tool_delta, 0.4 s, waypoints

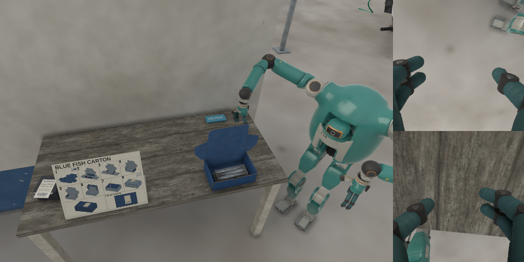R 301 1101 1240, 0 100 0, -41 0 91, 58, tips 0 -40 146, 12 34 147, -12 36 147. L 766 1092 678, -1 100 -1, 56 1 83, 87, tips 0 53 146, 12 -51 146, -12 -51 147. Base. Camera 1236, 1 69 73, 100 -2 0

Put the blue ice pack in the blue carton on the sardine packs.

R532642510500499515535t500484500i500520500m500518500 L500500500500500500501t500500500i500500500m500500500 B500500500
